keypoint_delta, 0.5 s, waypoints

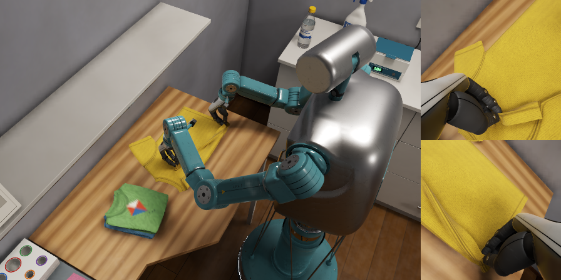R 104 1244 1143, 39 90 -21, -79 44 43, 0, tips 12 45 122, 20 51 124, 5 56 126. L -82 1242 932, 38 90 -21, 79 -44 -42, 0, tips 14 -46 122, 23 -54 125, 5 -54 125. Base. Camera 1272, 3 76 64, 100 -4 0

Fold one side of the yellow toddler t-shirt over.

R503500500500500500500500500t508525487i500482491m500488494 L503501497502499501502499501t505474486i496520490m500511493 B500500500
